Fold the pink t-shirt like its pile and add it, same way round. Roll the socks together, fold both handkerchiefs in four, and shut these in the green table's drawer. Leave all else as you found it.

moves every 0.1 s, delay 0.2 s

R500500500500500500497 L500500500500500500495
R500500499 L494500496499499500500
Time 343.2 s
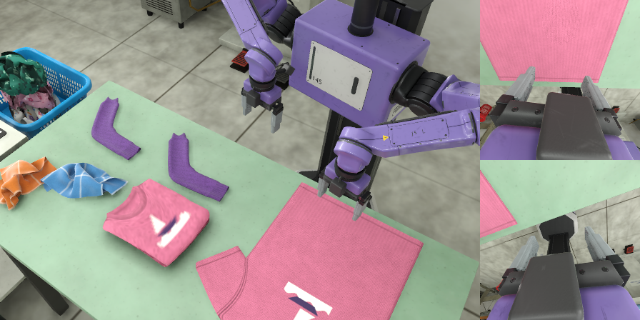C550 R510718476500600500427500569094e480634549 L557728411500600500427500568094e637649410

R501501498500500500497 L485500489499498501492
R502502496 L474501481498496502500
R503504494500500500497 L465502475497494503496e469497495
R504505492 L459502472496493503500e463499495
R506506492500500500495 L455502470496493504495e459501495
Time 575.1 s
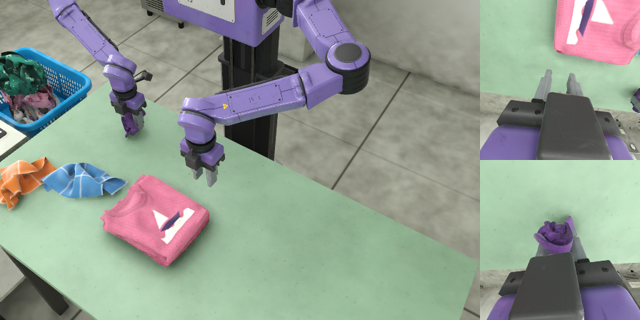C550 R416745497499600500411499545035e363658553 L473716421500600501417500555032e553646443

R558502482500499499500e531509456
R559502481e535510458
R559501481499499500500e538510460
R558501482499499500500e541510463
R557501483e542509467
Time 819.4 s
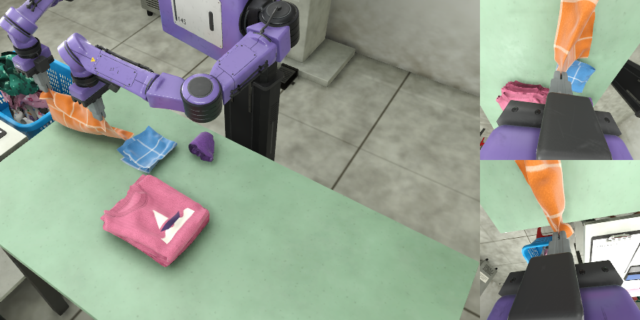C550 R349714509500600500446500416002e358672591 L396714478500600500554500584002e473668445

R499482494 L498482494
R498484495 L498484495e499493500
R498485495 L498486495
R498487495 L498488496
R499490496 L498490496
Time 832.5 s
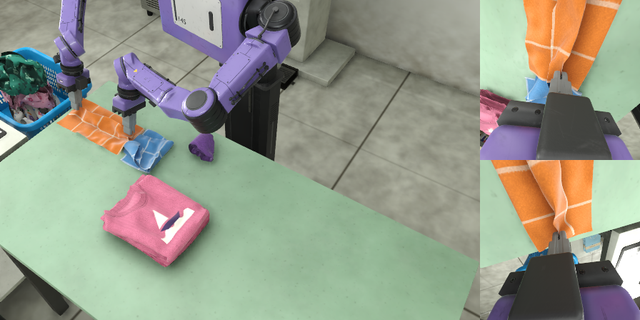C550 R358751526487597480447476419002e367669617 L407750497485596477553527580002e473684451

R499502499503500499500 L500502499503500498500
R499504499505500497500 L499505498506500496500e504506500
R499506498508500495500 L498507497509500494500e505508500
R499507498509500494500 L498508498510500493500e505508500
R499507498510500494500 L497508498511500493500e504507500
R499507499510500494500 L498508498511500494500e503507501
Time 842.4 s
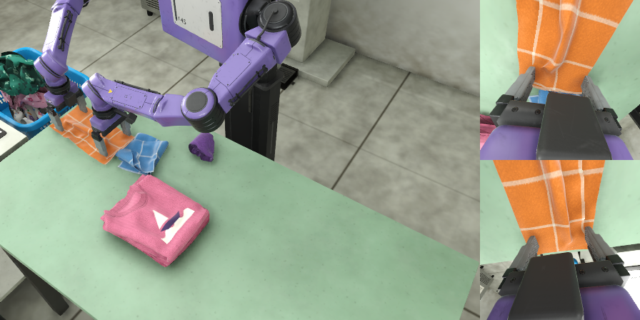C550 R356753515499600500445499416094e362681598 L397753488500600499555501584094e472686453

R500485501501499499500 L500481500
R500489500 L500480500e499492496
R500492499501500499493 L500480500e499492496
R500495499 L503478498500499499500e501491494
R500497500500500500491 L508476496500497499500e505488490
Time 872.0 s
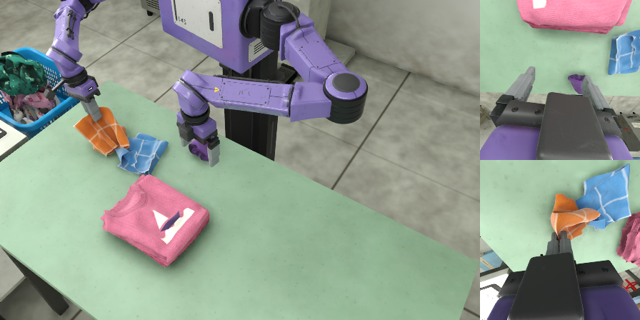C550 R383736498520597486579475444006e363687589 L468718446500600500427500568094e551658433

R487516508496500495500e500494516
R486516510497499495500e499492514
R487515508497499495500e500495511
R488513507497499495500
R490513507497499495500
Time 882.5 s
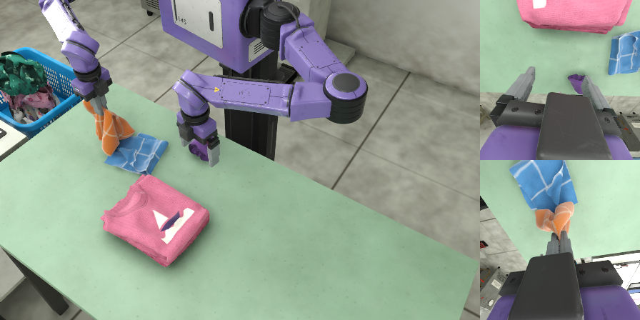C550 R395718486500600500442501419006e359663562 L468718446500600500427500568094e551658433

hold
hold
hold
hold
hold
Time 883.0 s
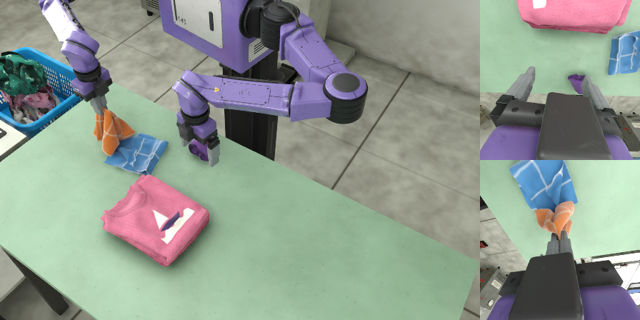C550 R395718486500600500442500418006e359663562 L468718446500600500427500568094e551658433

hold
hold
hold
hold
hold
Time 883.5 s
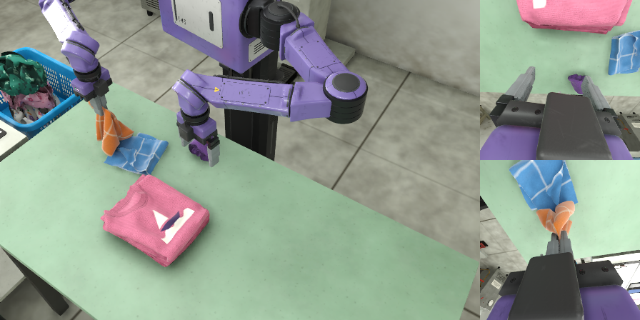C550 R395718486500600500442500418006e359663562 L468718446500600500427500568094e551658433

hold
hold
hold
hold
hold
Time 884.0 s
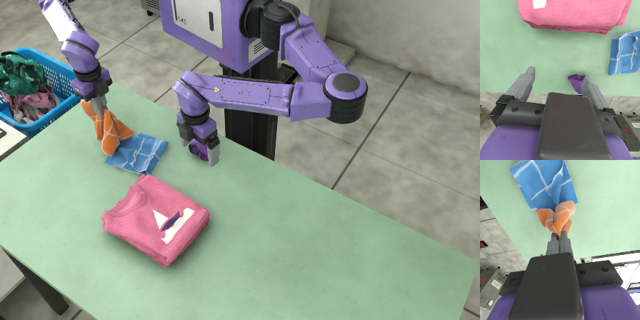C550 R395718486500600501442501418006e359663562 L468718446500600500427500568094e551658433

hold
hold
hold
hold
hold
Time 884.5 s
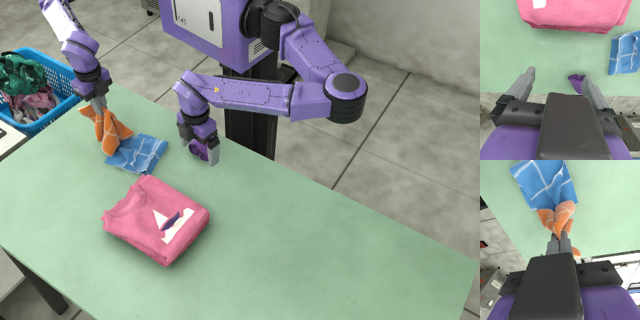C550 R395718486500600500442500418006e359663562 L468718446500600500427500568094e551658433

hold
hold
hold
hold
hold
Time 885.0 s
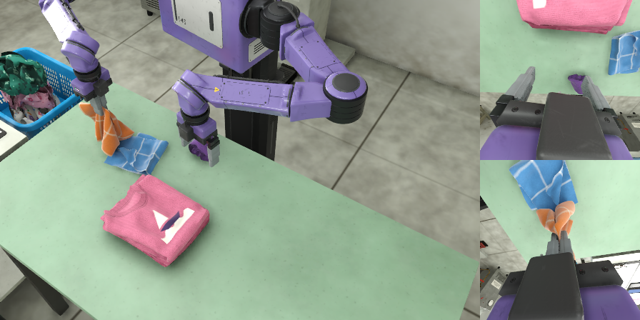C550 R395718486500600500442500418006e359663562 L468718446500600500427500568094e551658433

hold
hold
hold
hold
hold
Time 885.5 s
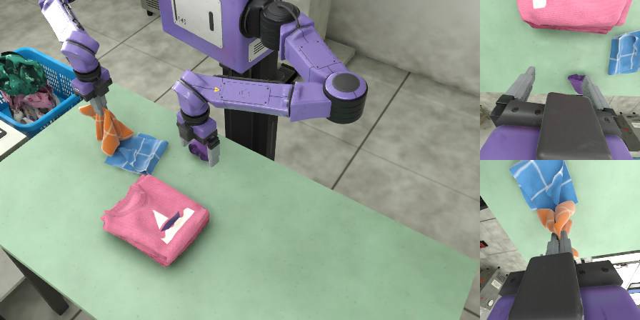C550 R395718486500600500442500418006e359663562 L468718446500600500427500568094e551658433

hold
hold
hold
hold
hold
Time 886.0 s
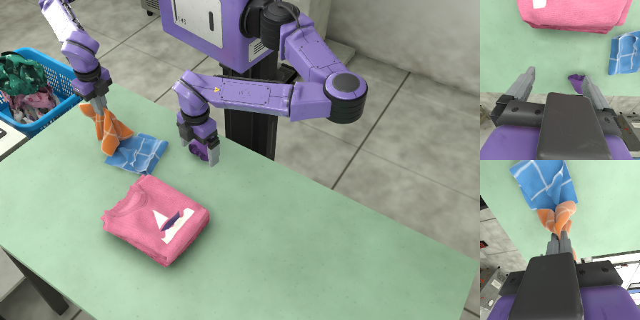C550 R395718486500600500442500418006e359663562 L468718446500600500427500568094e551658433

hold
hold
hold
hold
hold
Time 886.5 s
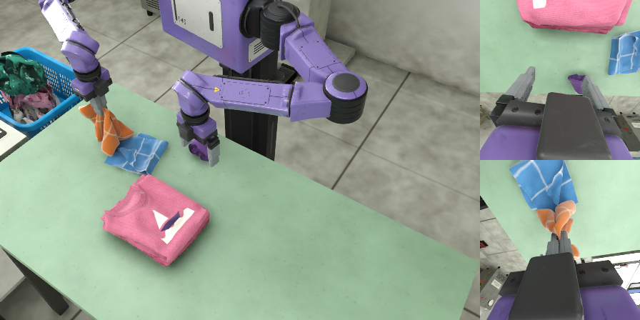C550 R395718486500600500442500418006e359663562 L468718446500600500427500568094e551658433

hold
hold
R500500500500503500500
R500500500499505500500e500502501
R500500500500508500500
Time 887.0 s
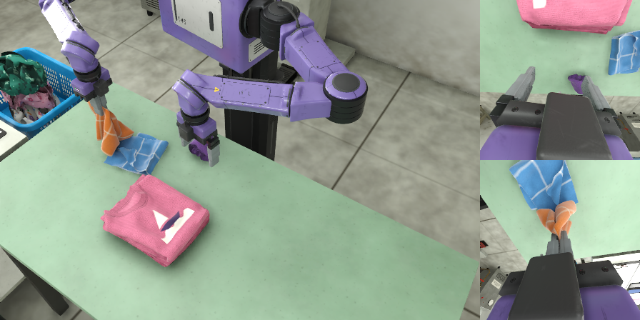C550 R395718486500600500442500419006e359663562 L468718446500600500427500568094e551658433

R500500500500510500500
R500500499500512500500
R500500499500513500500
R499500499500515500500e500500500
R499499499500516500500
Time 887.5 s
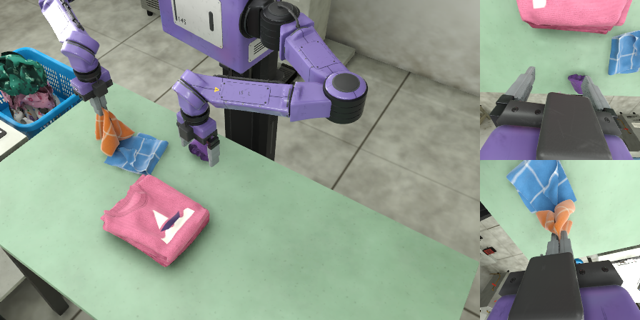C550 R395718486500600500431500428006e359662562 L468718446500600500427500568094e551658433

R499500499500518500500
R500500499500519500500
R500500499500520500500
R500500499500520500500
R499499499500521500500e500495499
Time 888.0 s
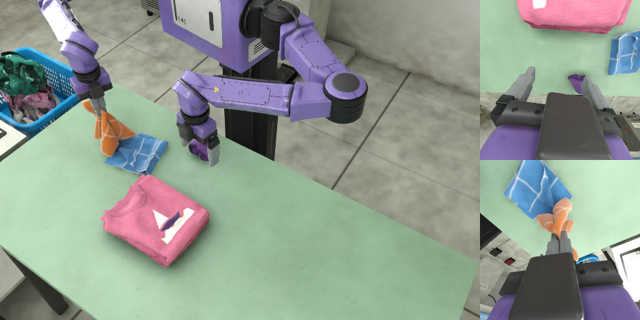C550 R395718486500600500414500449006e359661561 L468718446500600500427500568094e551658433

R499499499500522500500
R499500499500522500500
R499500499500523500500e500498500
R499500499500523500500
R500500499500522500500
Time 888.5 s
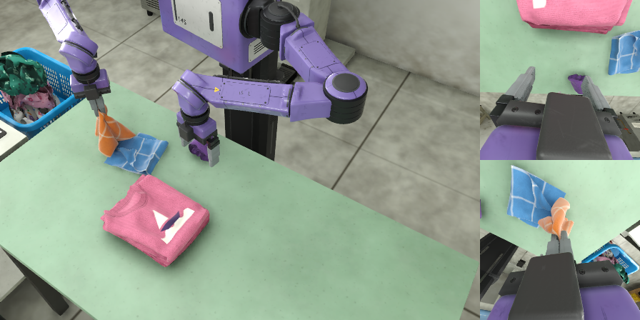C550 R394718485500600500402500480006e359658561 L468718446500600500427500568094e551658433

R499500499500521500500
R500500499500521500500
R499500499499521500500
R499499499500520500500e501497499
R499499499500519500500
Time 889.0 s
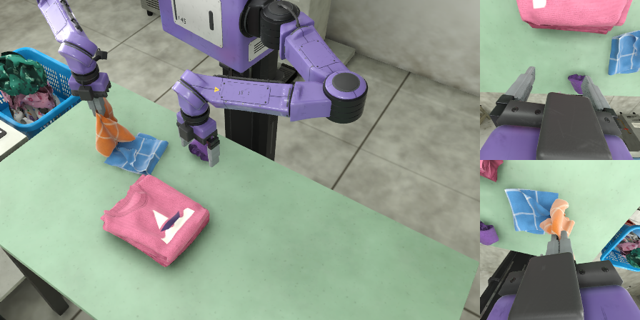C550 R394718485500600500401500515006e359656560 L468718446500600500427500568094e551658433

R500500499500518500500
R500500499500516500500
R500500499500515500500
R499500499500513500500
R499500499500512500500e500498500
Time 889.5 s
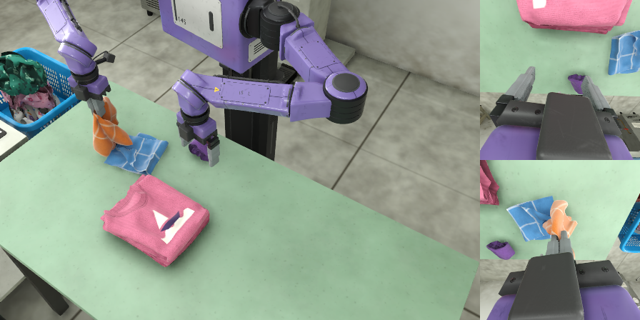C550 R394718484500600500409500542006e359654560 L468718446500600500427500568094e551658433

R499500500500510500500
R500499500500508500500
R500499500500505500500
hold
R500500500500501500500
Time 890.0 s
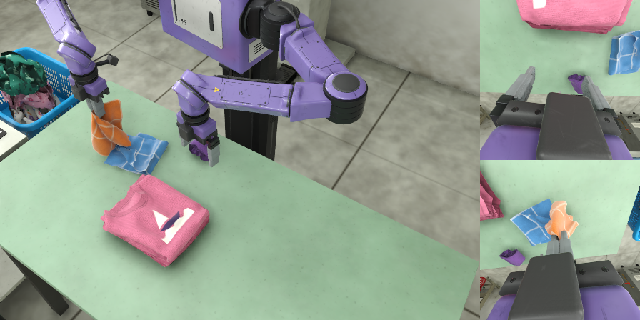C550 R393718484500600500418500557006e359653560 L468718446500600500427500568094e551658433

hold
hold
hold
hold
hold
